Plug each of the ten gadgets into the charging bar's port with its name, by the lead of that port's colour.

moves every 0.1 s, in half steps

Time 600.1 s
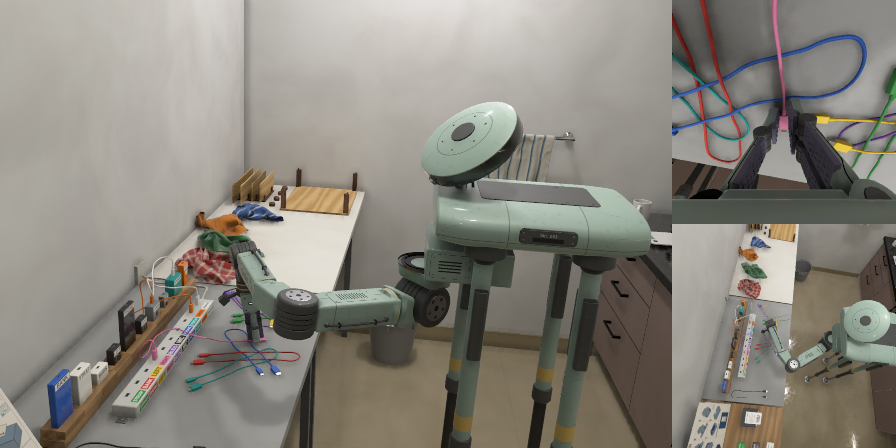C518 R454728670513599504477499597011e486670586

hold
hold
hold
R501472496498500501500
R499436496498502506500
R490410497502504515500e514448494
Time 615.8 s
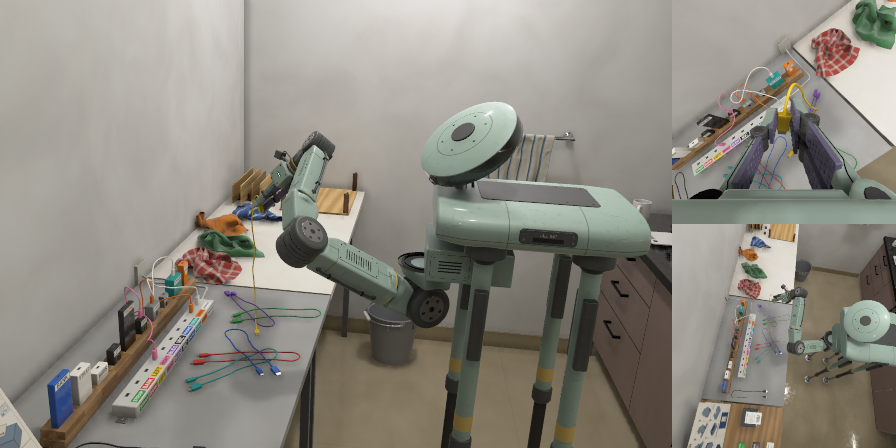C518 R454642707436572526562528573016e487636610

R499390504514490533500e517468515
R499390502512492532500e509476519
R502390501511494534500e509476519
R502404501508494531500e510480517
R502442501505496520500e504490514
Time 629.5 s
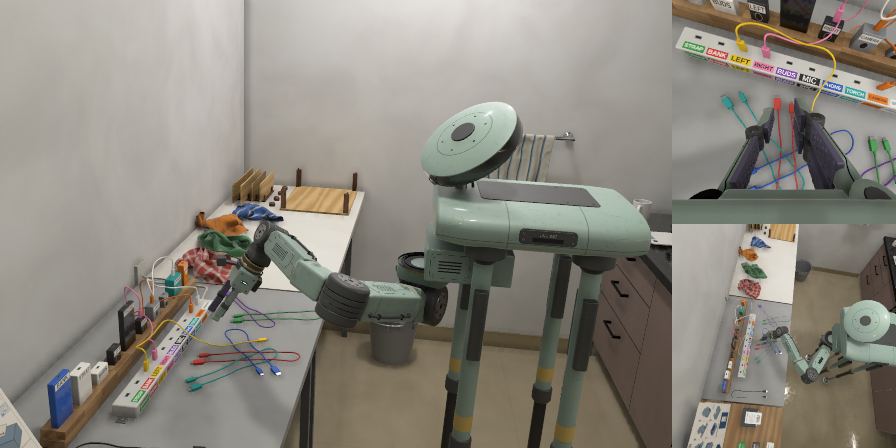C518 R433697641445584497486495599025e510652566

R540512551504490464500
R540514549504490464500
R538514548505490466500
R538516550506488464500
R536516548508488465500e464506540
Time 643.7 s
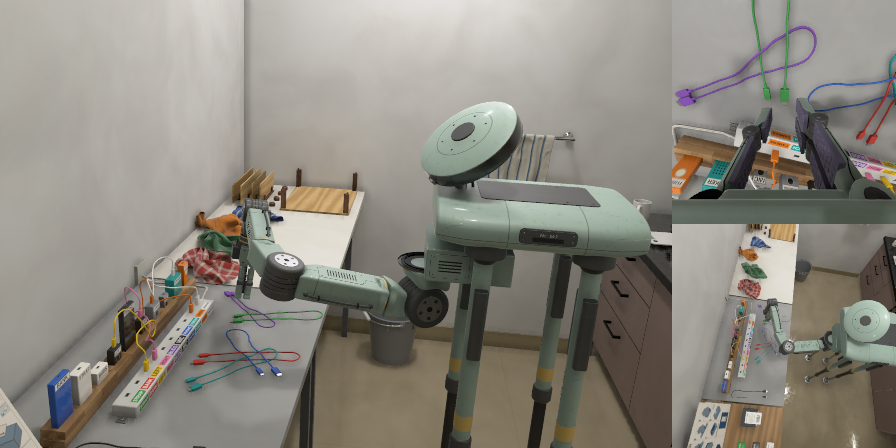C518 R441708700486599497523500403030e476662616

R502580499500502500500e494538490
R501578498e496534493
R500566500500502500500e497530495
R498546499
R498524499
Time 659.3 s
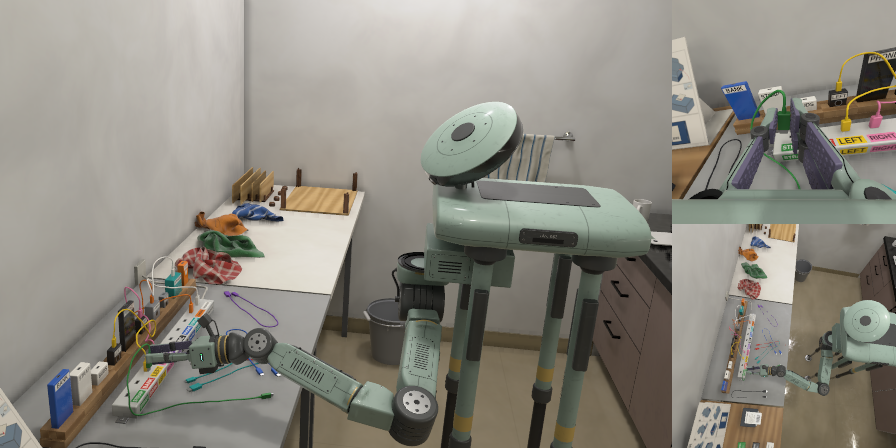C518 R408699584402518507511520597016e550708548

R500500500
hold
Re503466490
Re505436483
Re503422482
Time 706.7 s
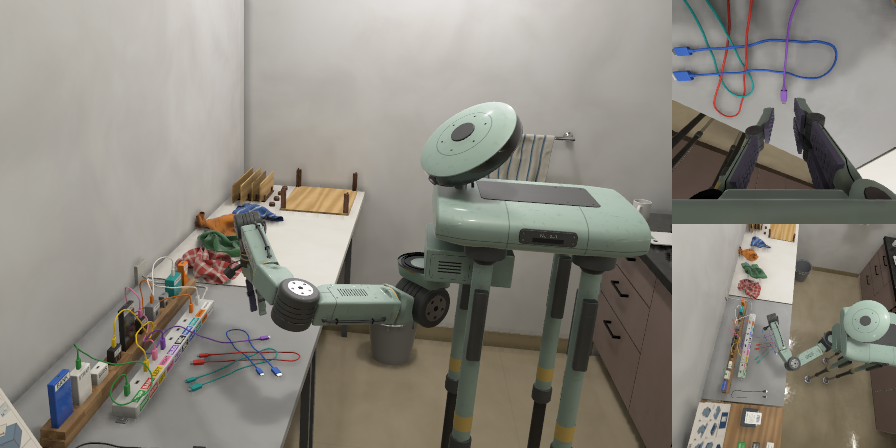C518 R457707672513599506454500589025e486665588

R500500500
hold
R500506500
R498530499
R498558499e500526492
R498576499e501534490
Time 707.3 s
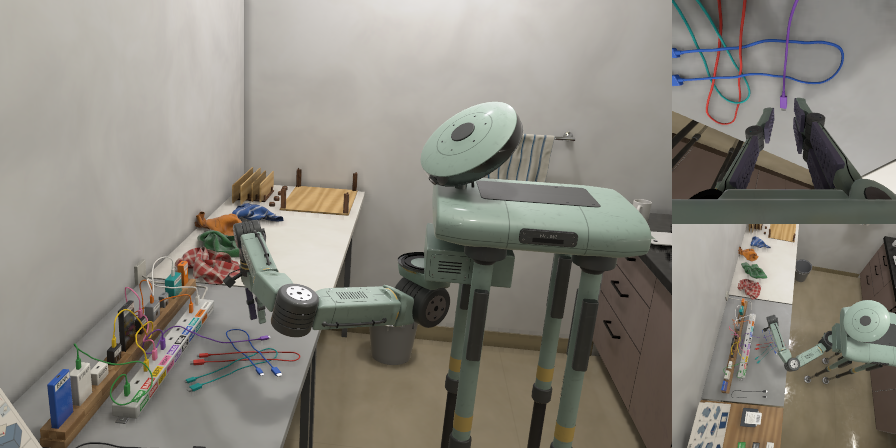C518 R456716672513599506454500589025e486669587

R499580498500498500500e500540492
R502566501e499536496
R503546503e502520494
R502524501
hold
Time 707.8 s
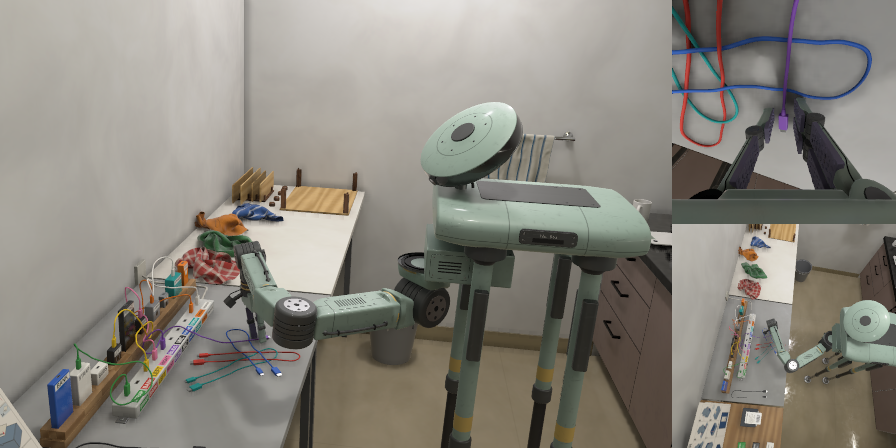C518 R457729672513599506453500588025e486676586

R500500500
R500500500500500500475
hold
hold
hold
hold
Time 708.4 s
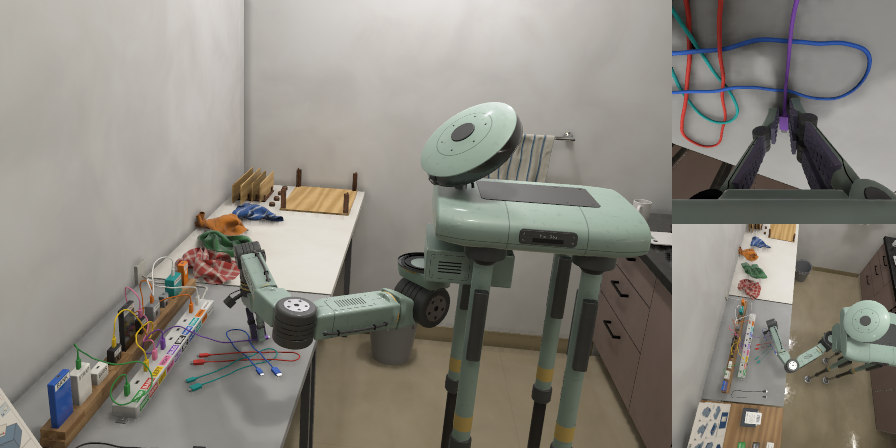C518 R457729672512599506453500588013e486676586

hold
hold
hold
hold
hold
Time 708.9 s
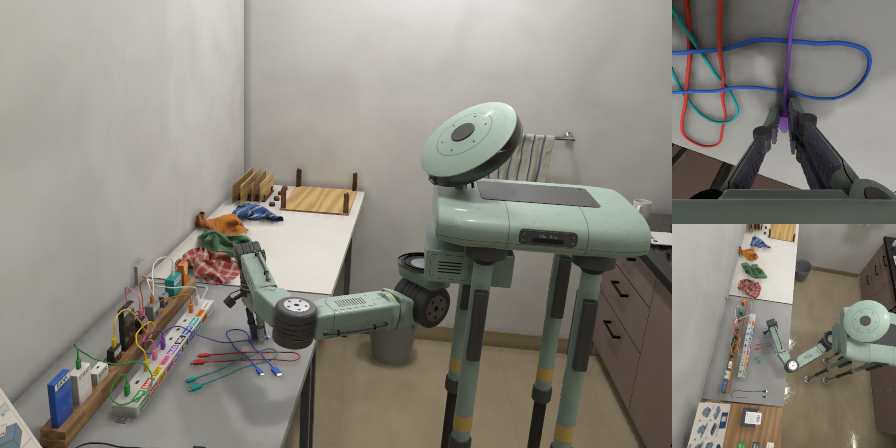C518 R457729672512599506453500588012e486676586

R500468500499502504500
R498434499496504507500
R490414491491508516500e504436507
R478412481485512523500
R472424473484516527500
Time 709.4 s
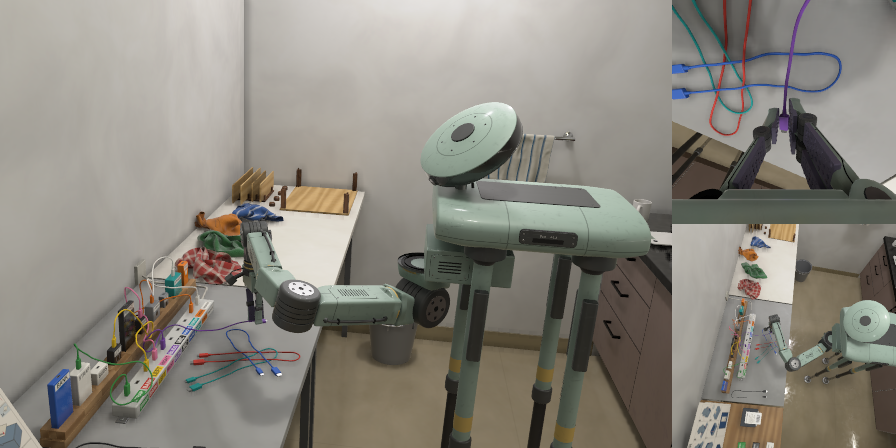C518 R455715671504600501457500591012e487664587

R467436470484516527500
R466446467484516529500e519450493
R464446467485516531500
R464446465483516531500
R462448466484514529500
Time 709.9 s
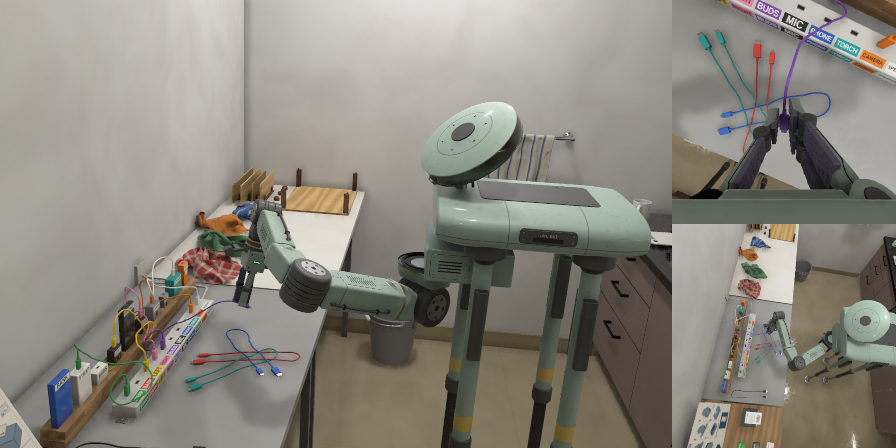C518 R445696661473595487472505596012e492651585

R462448466482514528500
R460446464479514529500e527458491
R460446464477512529500e527458493
R460448464478510527500e524464494
R457450461478510527500e520480489
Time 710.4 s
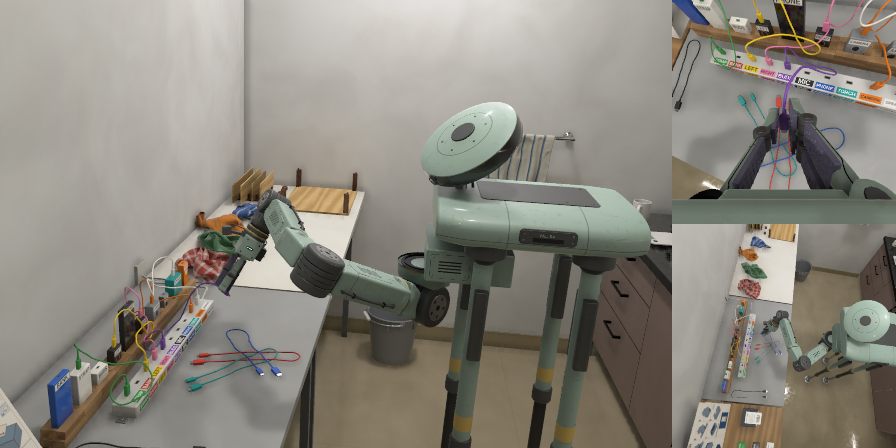C518 R434682652448581475481518597012e498641583

R450454455477512529500e512506480
R441460446479512529500e514514471
R431468437482512528500e517526463
R425480433488510528500e514546456
R421492428492508527500
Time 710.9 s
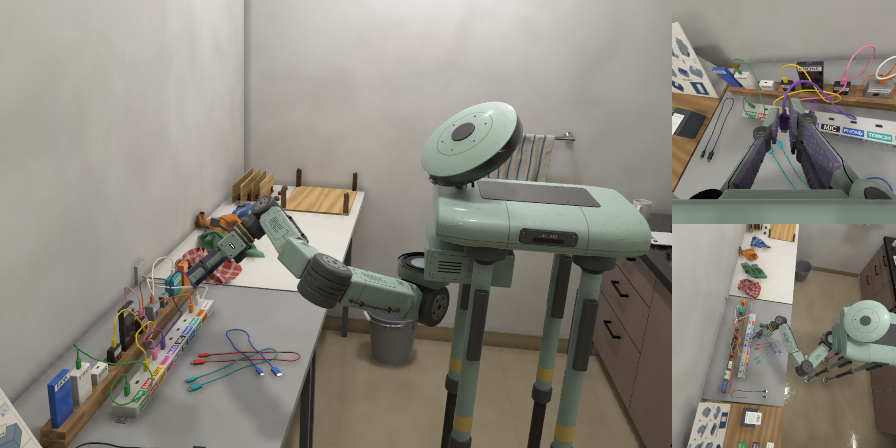C518 R417672637426560469485530594012e502647575

R419500427495508526500
R419502425495508526500
R421504428497508524500
R419504427498508522500
R418506429498508522500
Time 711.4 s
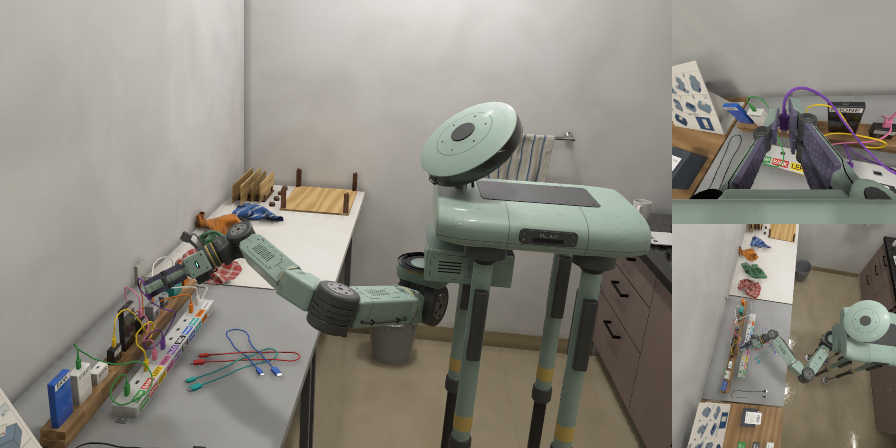C518 R398672619414543472484531594012e507657566

R419510427499508525500
R422524432506510524500
R428542438512514524500
R444568455519516522500
R461588475526518518500
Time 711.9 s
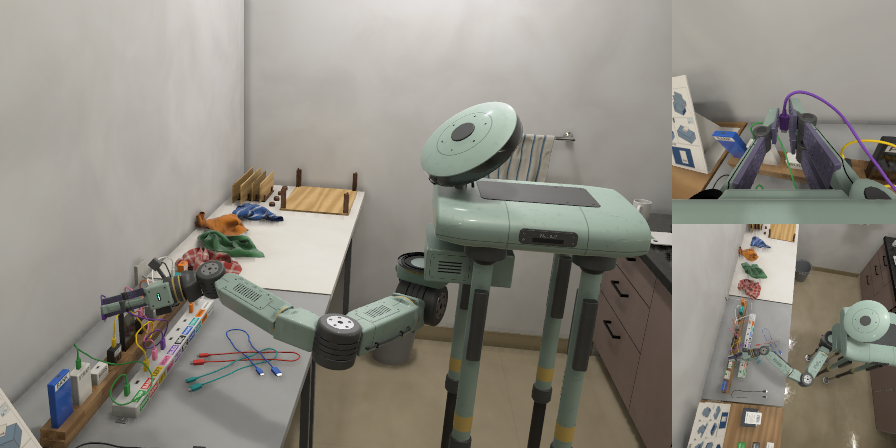C518 R376680600404524483488522597012e510676560

R476600489530518513500
R485600496531518509500
R492584500522512504500
R498566501512506501500
R499536502
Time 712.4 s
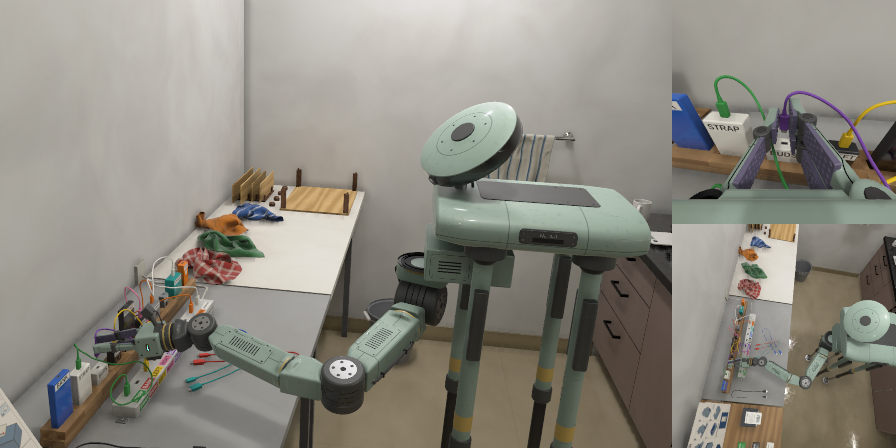C518 R372702598402519499500501600012e514699559

R500512500
hold
hold
R498506499
R498514499
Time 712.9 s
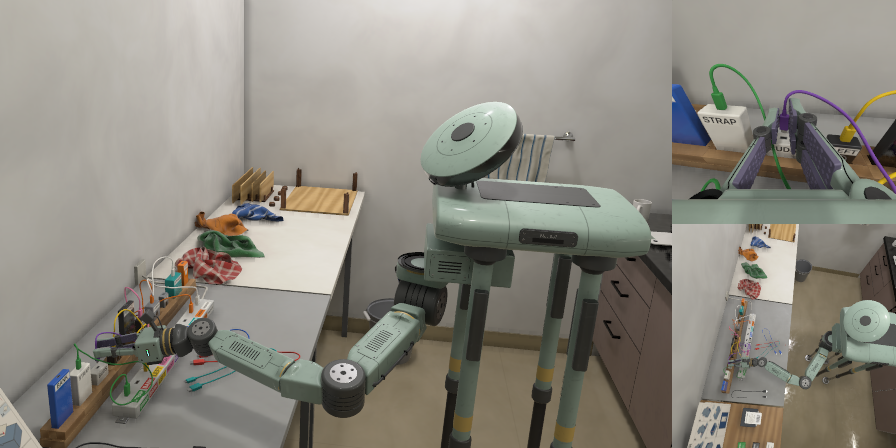C518 R372706599402519500500500600012e514700560

R500516500500502500500
R500512500
R500510500
R500512500
R500516500
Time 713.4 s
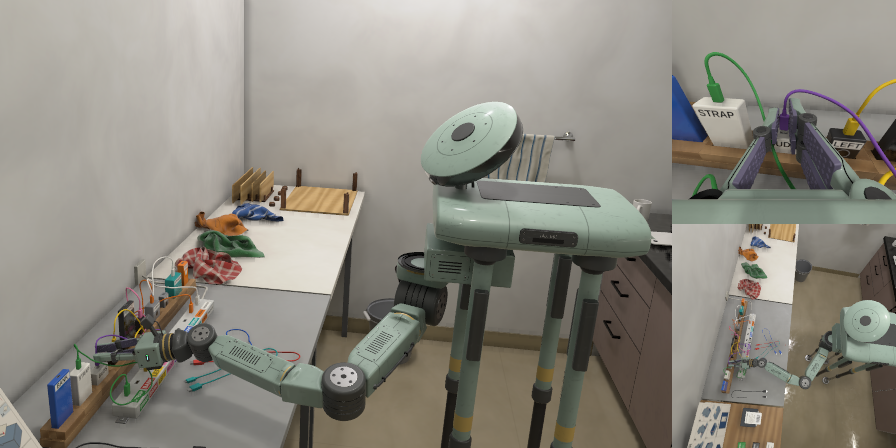C518 R372708599402518501501500600012e514702560

R500518500
R500518500
hold
hold
R498524499
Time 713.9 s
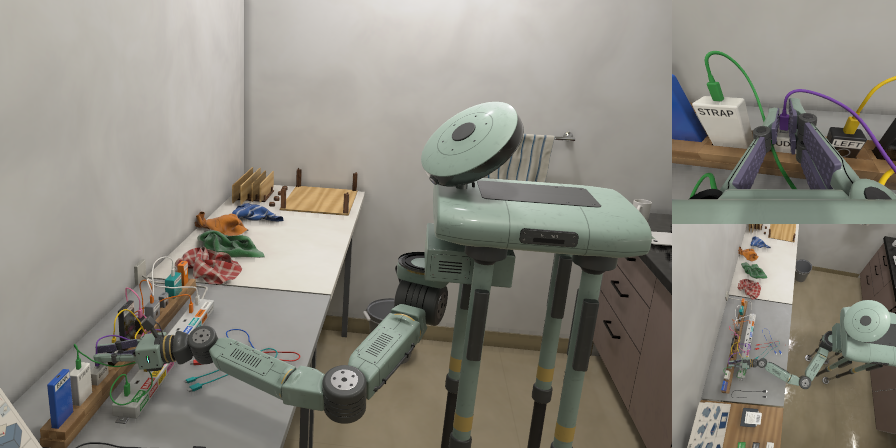C518 R372709599401517501501500600012e515704560

R498530499
hold
hold
R498528501
hold
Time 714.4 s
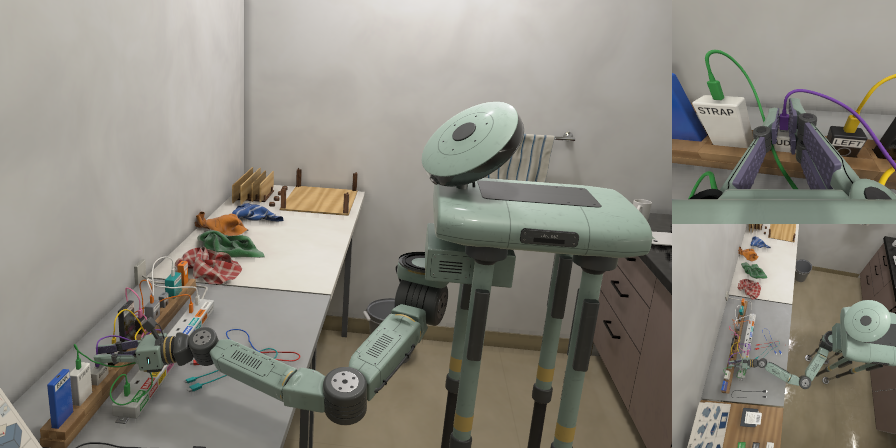C518 R373709599401516501501500600012e515706561

R498526501
R498508501
R496498501
R498494501
hold
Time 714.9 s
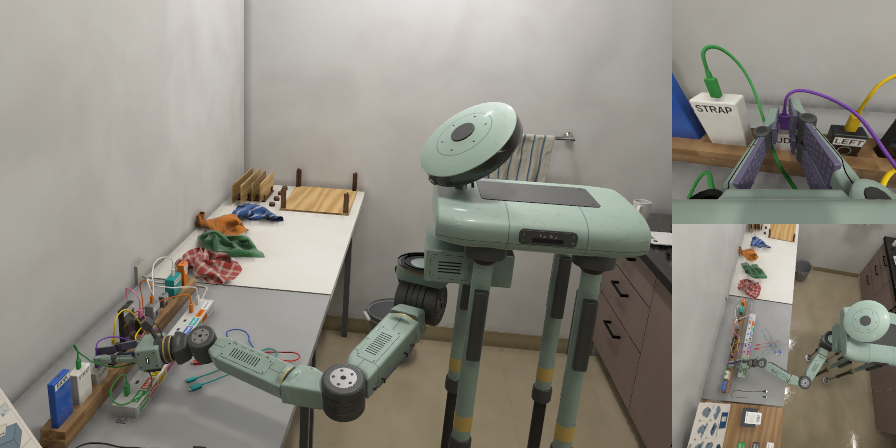C518 R372710599402519501501500600011e514703560

hold
hold
R500496500
R500492500
hold
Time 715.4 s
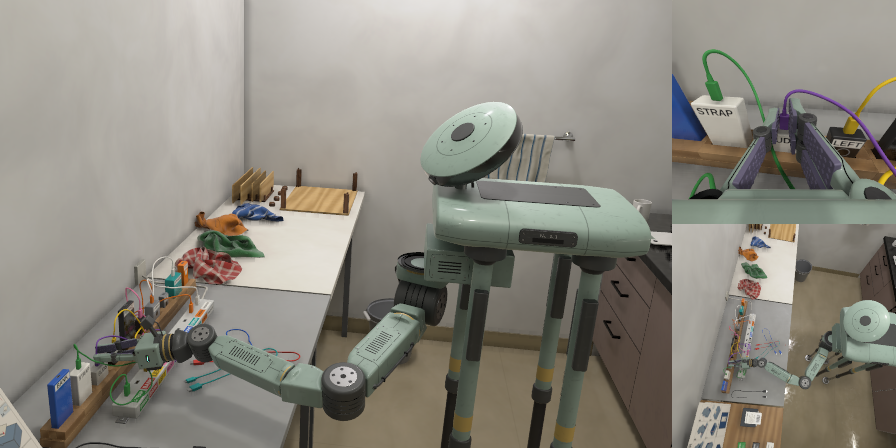C518 R372709599402519501501500600011e514702560

hold
hold
R500504500
R500508500
hold
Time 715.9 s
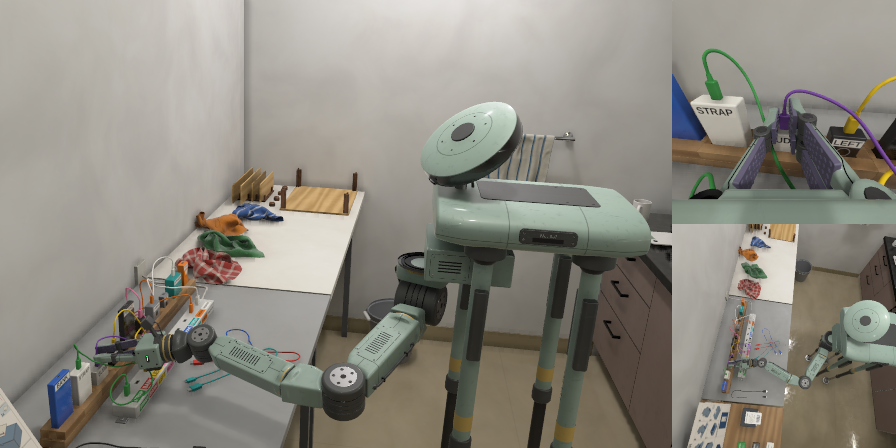C518 R372709599402519501501500600011e514702560

hold
hold
R500506500
R500514500
R500516500
R500522500
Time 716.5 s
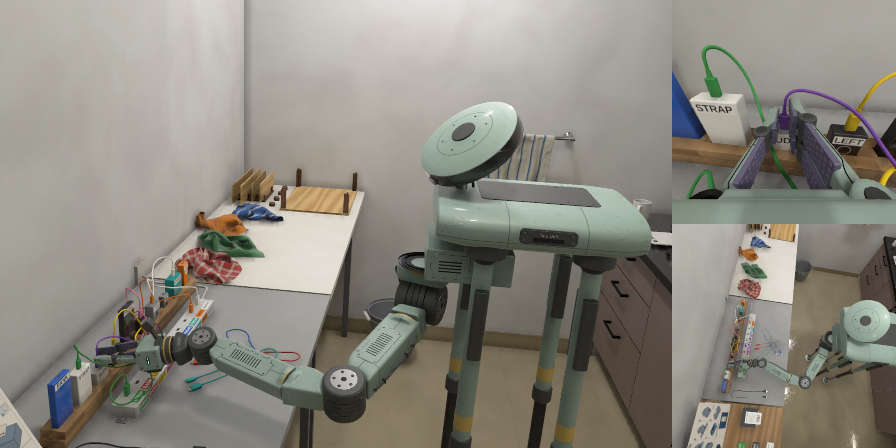C518 R372710599402517501501500600011e515704560

R498522499
hold
hold
R498510501
R498500501499500496521
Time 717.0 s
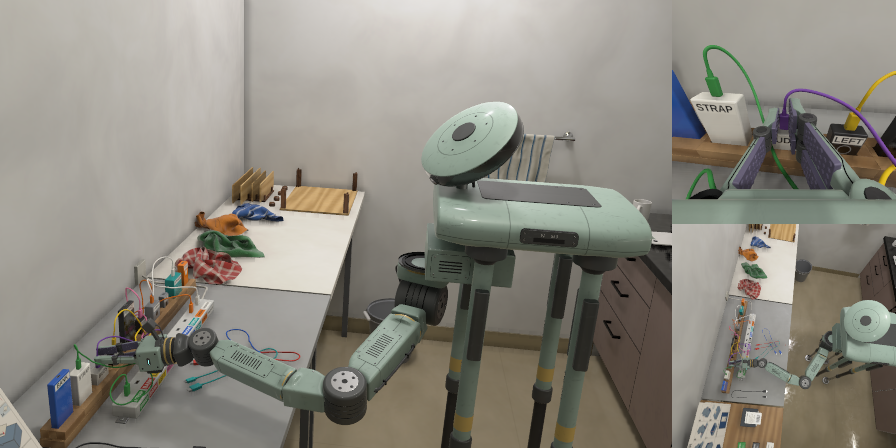C518 R373710599401516501501500600011e515705560

R498498501
R500498500501500498500
hold
R500500500
hold
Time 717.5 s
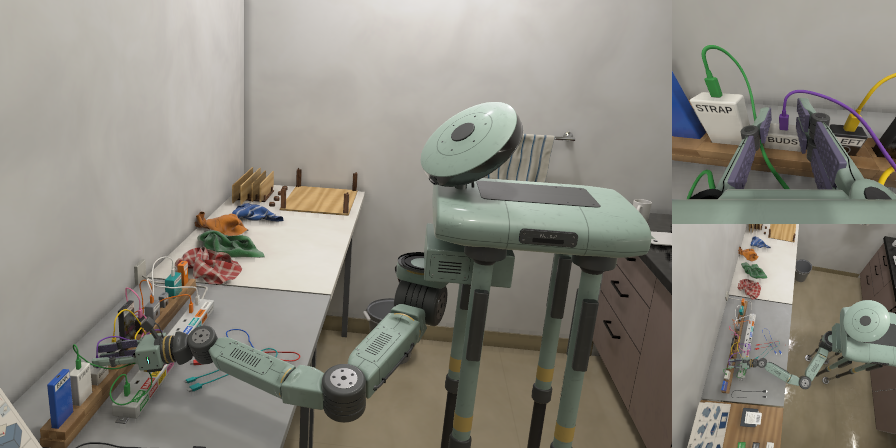C518 R372710599402518501501500600033e515703560

hold
hold
R534492497500500500507
R566482494499498496500
R581466479501498484500
R573458469500498471500e548386455
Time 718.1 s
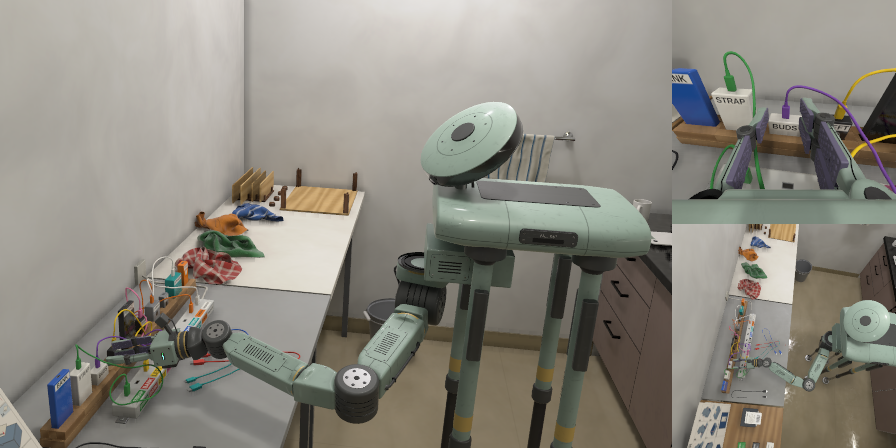C518 R381707598402521500500500600040e522697554

R563458460500496463500e540358468
R551464458501496461500
R547472457501496459500
R545480457501496459500
R544488454501494461500
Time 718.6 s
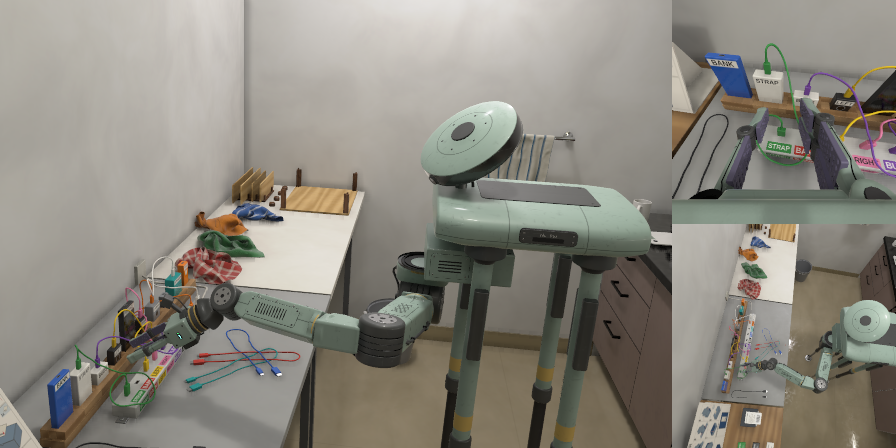C518 R398697586417555497496500600040e531662550

R544494454503494461500
R547500453503496461500
R547504453503496461500
R544508454503496459500
R544510454503494459500
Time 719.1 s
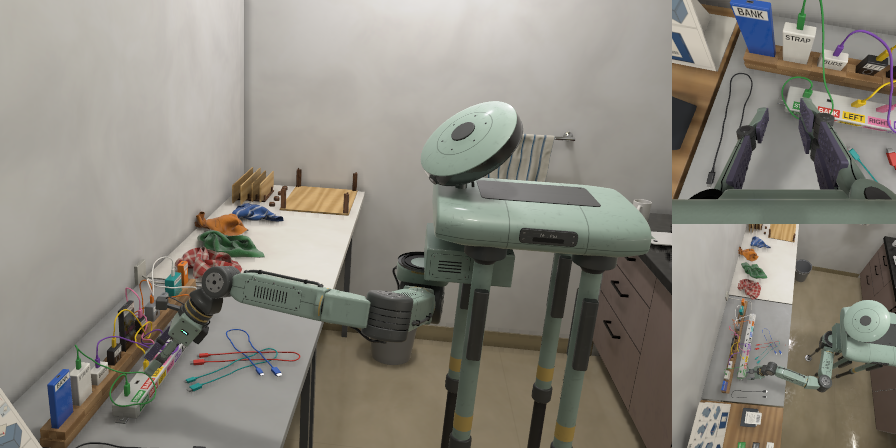C518 R411697573442581495492500600040e533652552

R545512452505494462500
R545514450505494462500e478514504
R545516452505494460500
R544518454503496459500
R545518452503496461500
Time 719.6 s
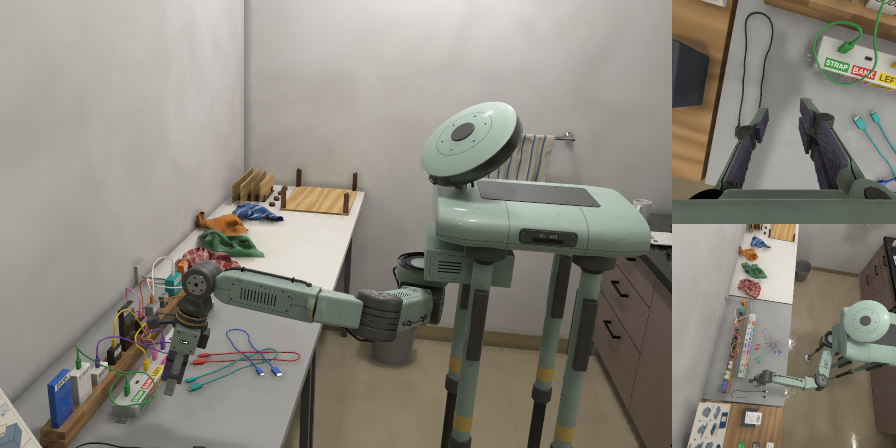C518 R422701561471596497488499599040e528653554

R542518454505494462500
R540520455505494462500
R537522456505494462500
R533522466505494468500
R524518474503496476500e466530511
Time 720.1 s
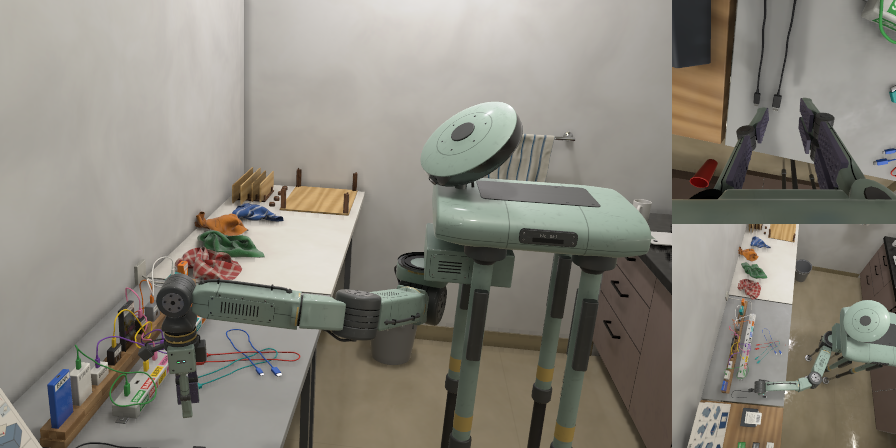C518 R434706549508600502483499598040e518656558

R513510483500498485500e480534505
R504506495e489518501
hold
hold
R498530499500500500493
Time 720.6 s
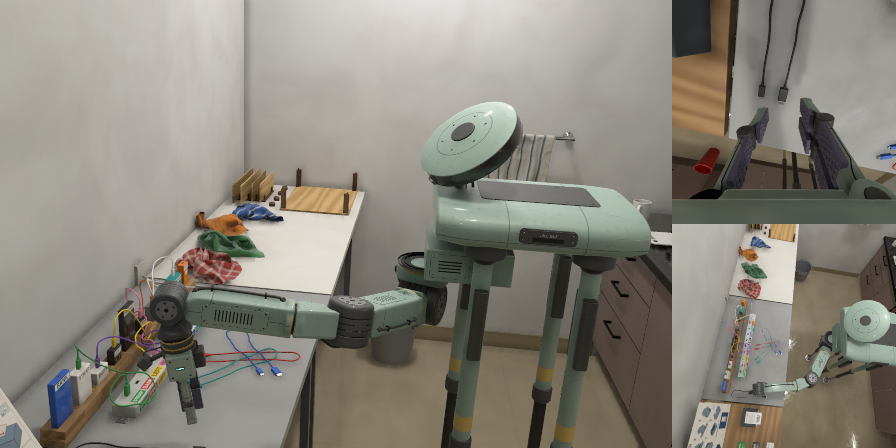C518 R435708547514599502482500598040e515660559

R496560499
R496580499e505534491
R498580499
R502564501
R504546501
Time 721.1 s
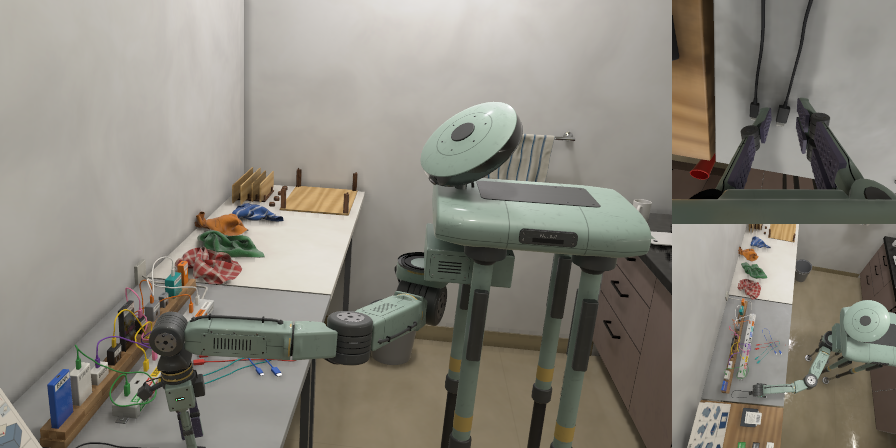C518 R435726547515599503482500598033e516669557

R502524501
hold
hold
R500502500500500500467
hold
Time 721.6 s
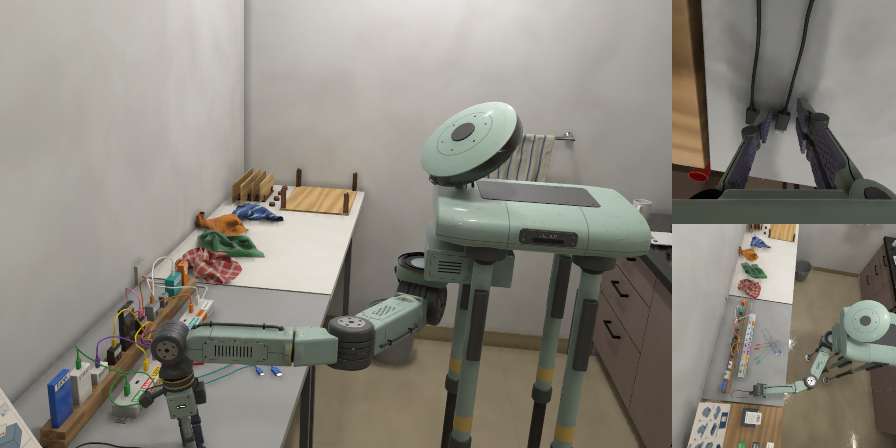C518 R435729547514599503482500598032e516671556

hold
hold
R500500500
hold
hold
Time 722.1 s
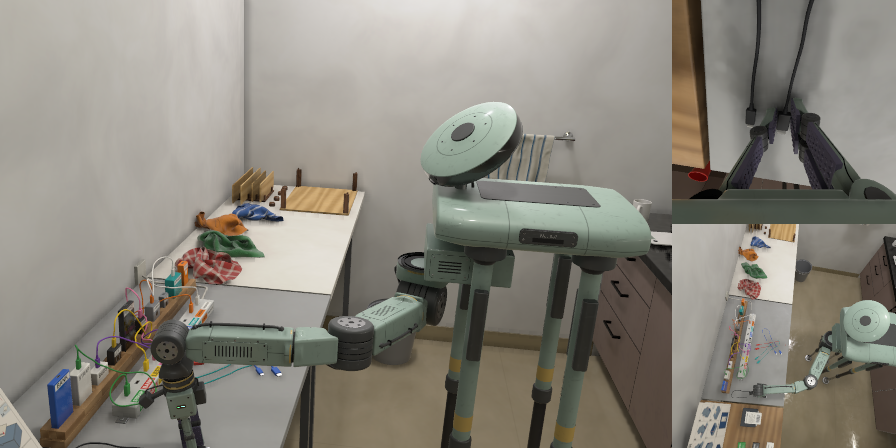C518 R435729547514599503482500598017e516671556

hold
hold
hold
R500466500499498504500
R502428499498498508500e520460495
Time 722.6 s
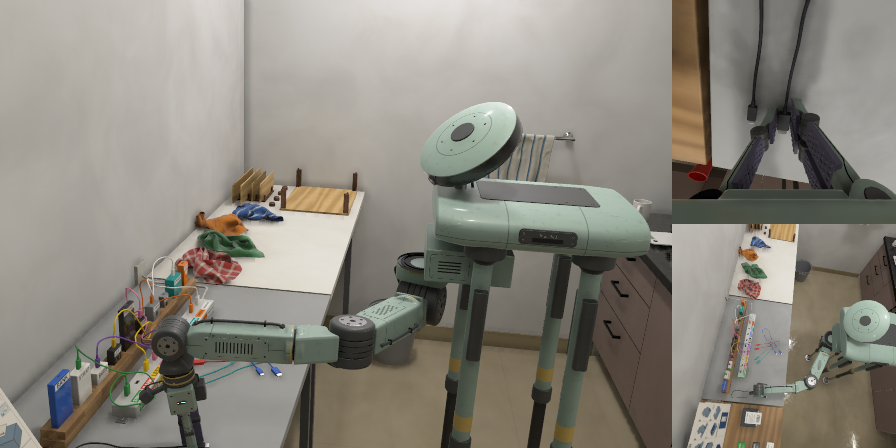C518 R435727547514599502481500598016e517670556

R509400496494496515500e534442489
R514392496490494520500e554442484
R517392492489494526500e568448482
R521390491486492529500e575446484
R524390490483492531500e576448488
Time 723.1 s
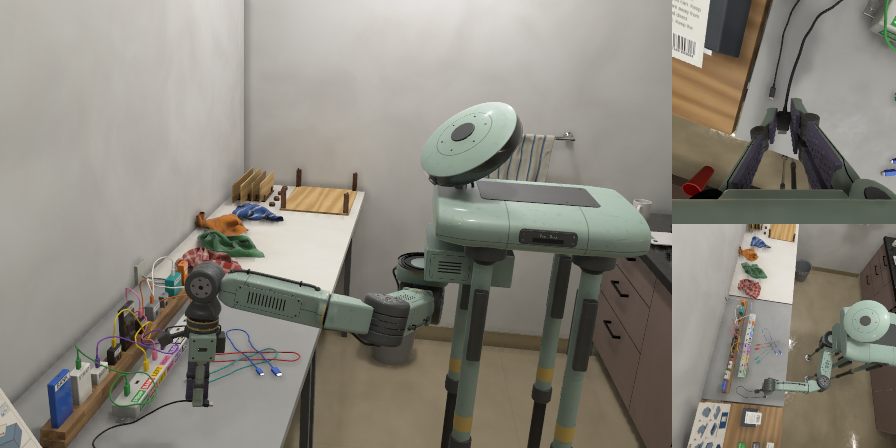C518 R439698545493599492475506597016e532655552

R524390490481492530500e577452493
R523392492481492530500e568466494
R523390494481494532500e560480494
R519392493479494531500
R516394494479494531500e544486498
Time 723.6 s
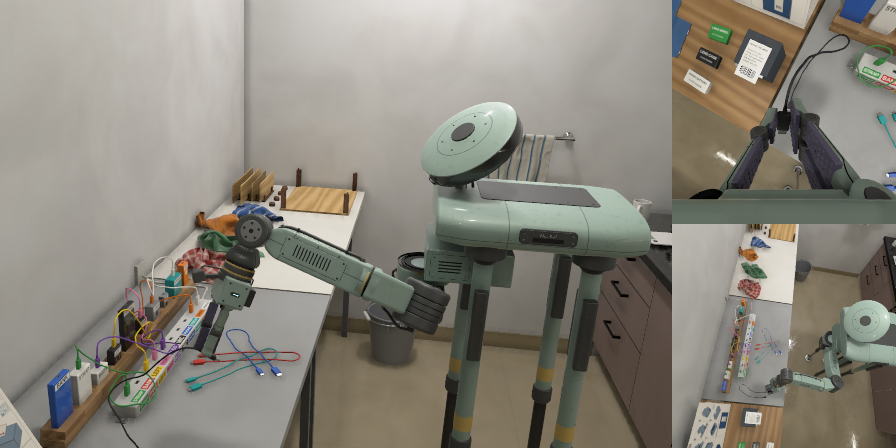C518 R445665543463588471465516592016e550646551

R516390496479496531500e536494498
R514388496477496531500
R509390496477496529500e520490504
R509388498477496529500e510496501
R506386500479498529500e508494502
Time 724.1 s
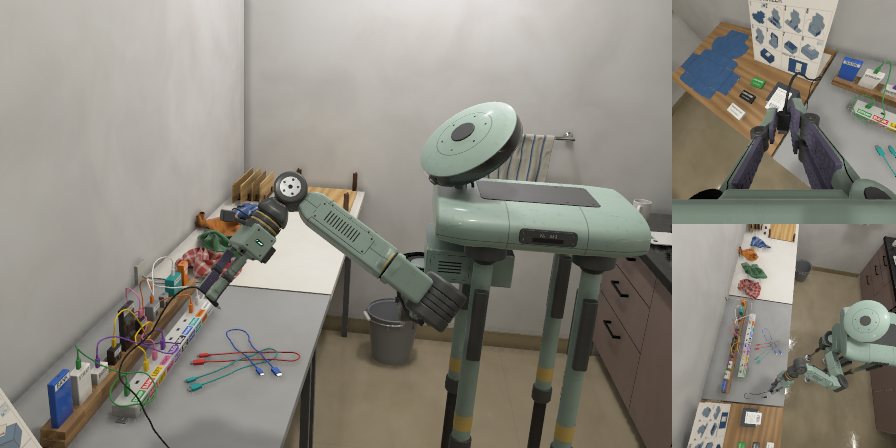C518 R449634542442567453456523587016e557643551

R504386499479500529500e496498501
R502394501480500526500e491498502
R501400504483502524500e493490504
R505412526487506517500e480492505
R509428550491508510500e467498505
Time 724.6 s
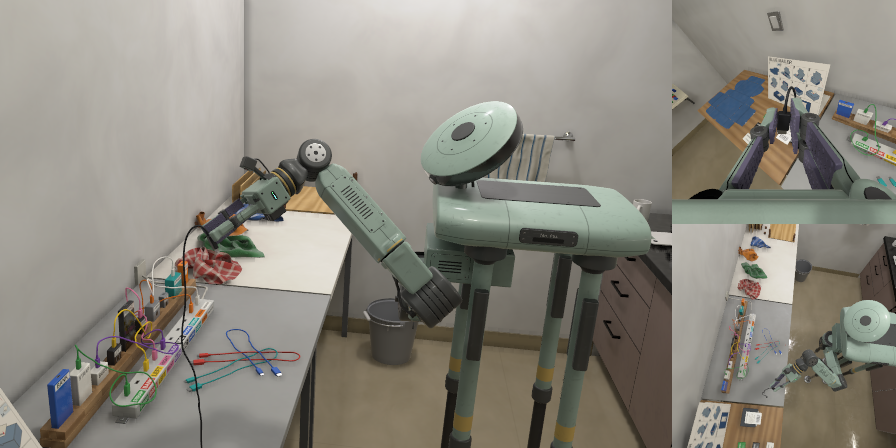C518 R450608546429546447454526585016e555641552

R510442567492512506500e469494508
R513450579492514506500e475492507
R518460584492516508500e474498505
R518468592492518508500e476500504
R516480596492518508500e484496506
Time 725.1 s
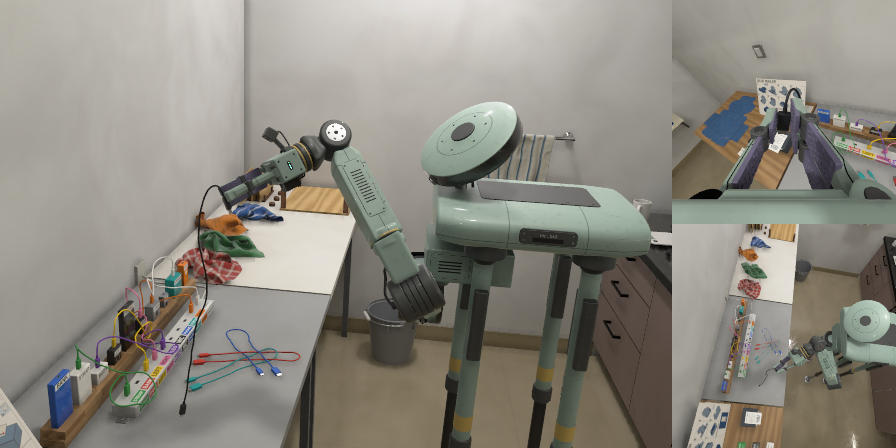C518 R455596569419537455464531588016e548640553

R519486603492520508500e477498506
R520494605494522507500e471500506
R518500605495522505500
R517502602495522503500
R517502602495522503500
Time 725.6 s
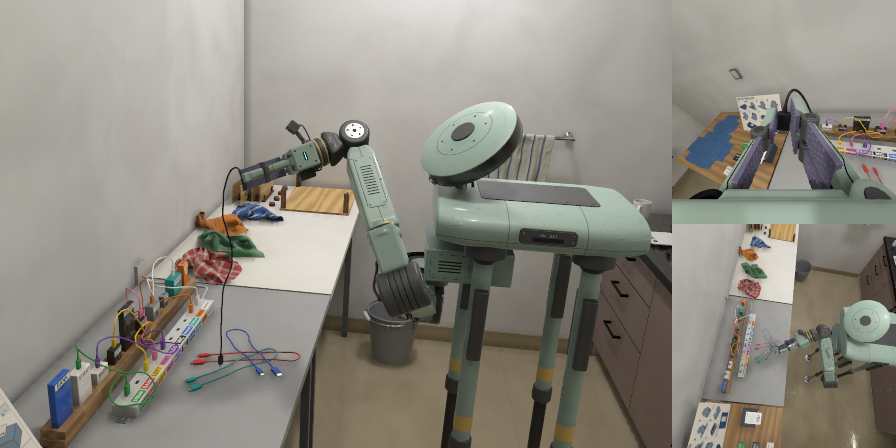C518 R459595595410530468479534591016e541639555

R516502598495520503500e462492516
R516500598495520505500
R517500594496520505500
R518500597497522503500
R518502599497522503500
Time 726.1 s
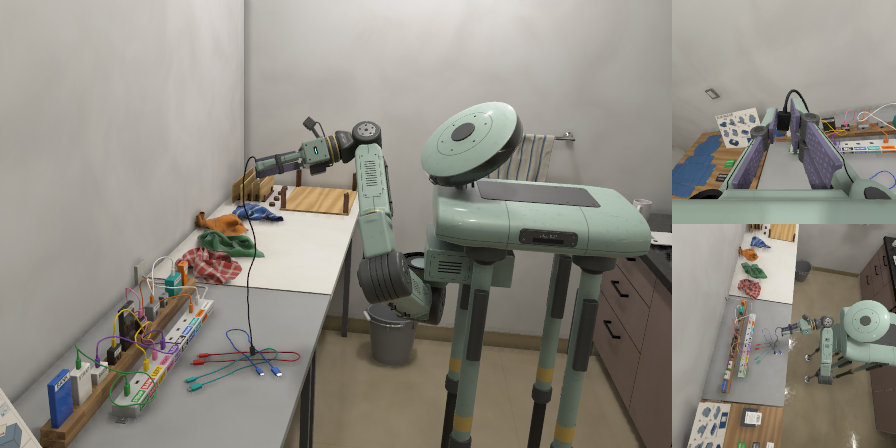C518 R465595624404525486496538592016e532636561

R517502601496522505500
R517500602496522507500e475474528
R517500601496522505500e479472531
R518506605497522503500e460480539
R518514605499522504500e453484543
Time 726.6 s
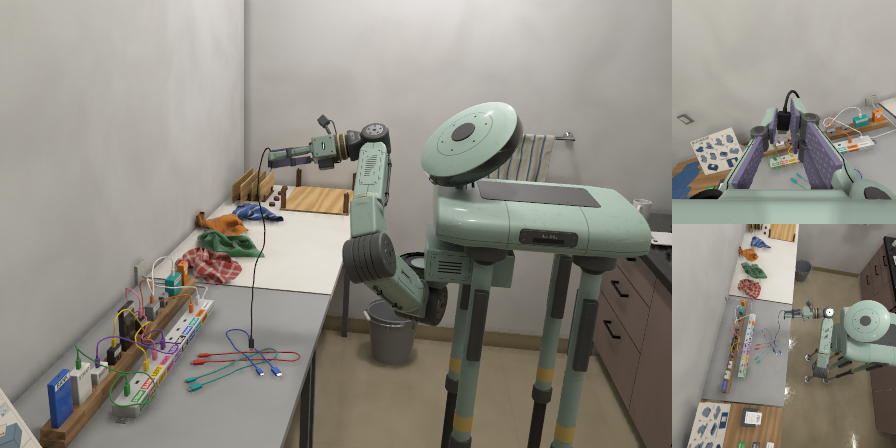C518 R469596649402521503511541590016e524629569

R515522600501520502500
R517530594502518501500
R517540588502518501500
R513548580501516502500e459502534
R510558569502514501500e447514535
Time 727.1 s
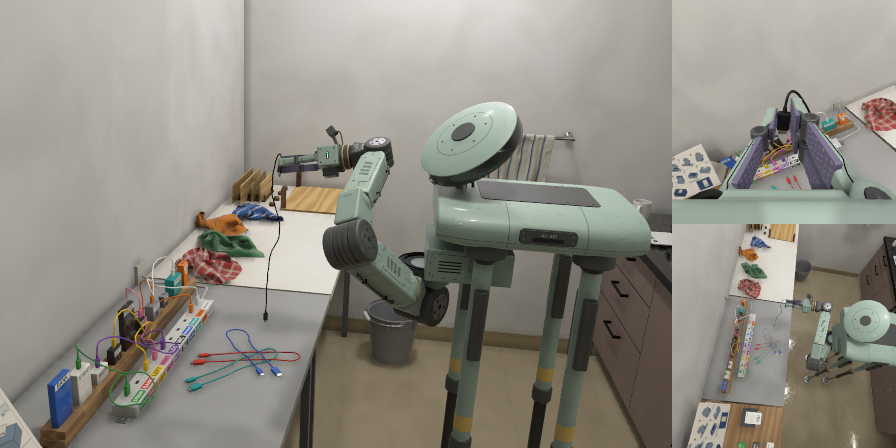C518 R474607676404518520526541588016e514625580

R509560557500512500500e459512528
R507540535
hold
hold
R501500498
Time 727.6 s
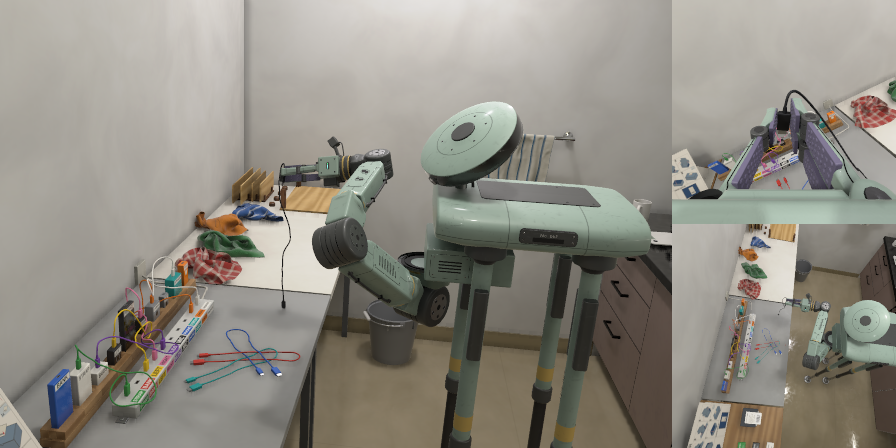C518 R475613682405518524529541587016e509627584

hold
R500500500
R500520500499500496500
R498560501497496487500
R496594501496492478500
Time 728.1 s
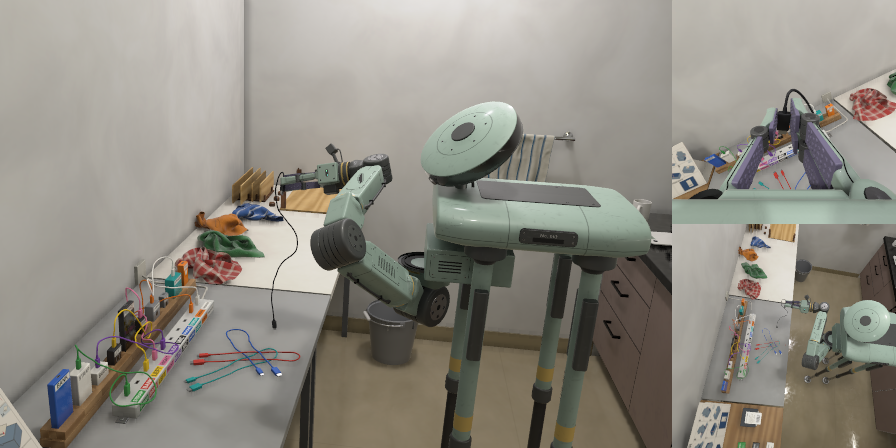C518 R474622682405524522530540587016e508627584

R490608497496490476500
R476604489498490479500
R453592476499490481500
R431572466501488488500
R416554458505488495500
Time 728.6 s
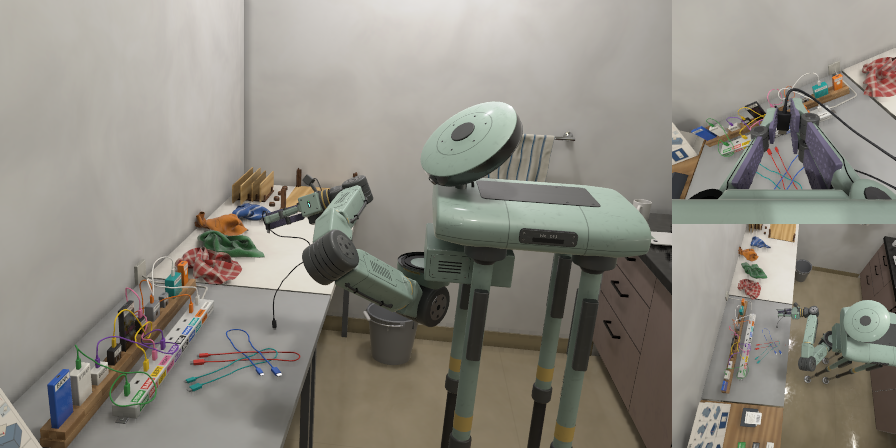C518 R462646677409539512527536589016e504634582

R409540454506490500500e492560460
R406534451507490504500e483578464
R403534452507492506500e489576466
R403534452508492508500
R408536451507494510500
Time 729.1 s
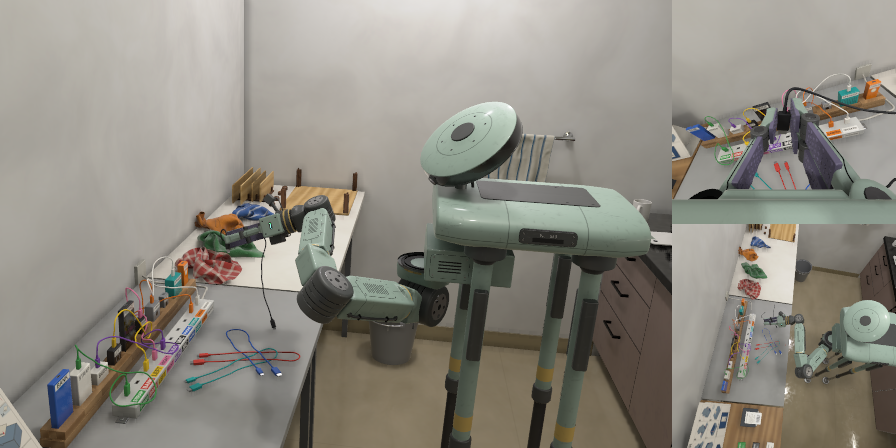C518 R439656665407536507519531593016e502652572

R413546455509496513500
R422562459511496513500
R437580466511496512500
R453592474511498512500
R468600483513500512500
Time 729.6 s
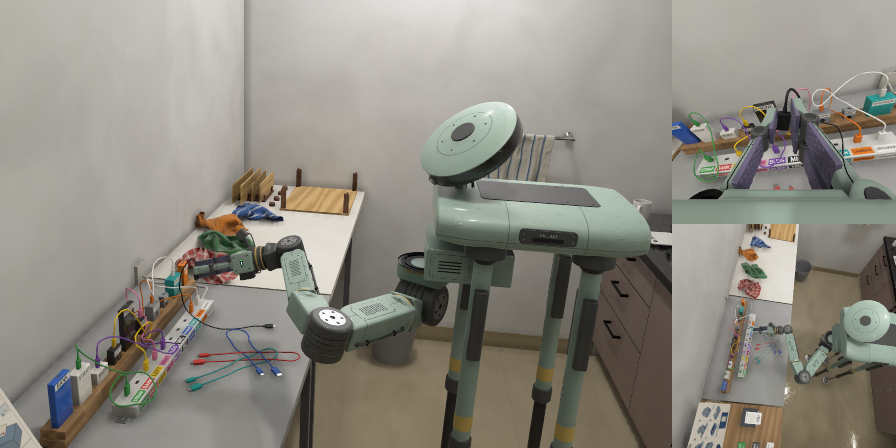C518 R421674655404526507513523596016e504672565

R477606487514500510500
R484608491517498507500
R490606493522498504500
R493602496531500502500
R484586499531500500500
